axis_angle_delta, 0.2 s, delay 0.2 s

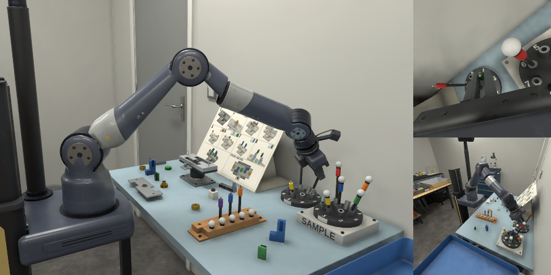R 705 -275 112, 61 8 -79, -26 -92 -30, 12. Base. Camera -155 -959 480, 52 82 -24, 85 -53 2

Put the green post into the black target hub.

position: 0.2 0.0 -0.8; rotation: -0.11 -0.91 -0.41 0.2; gripper: 0.0
base: 0.0 0.0 0.0
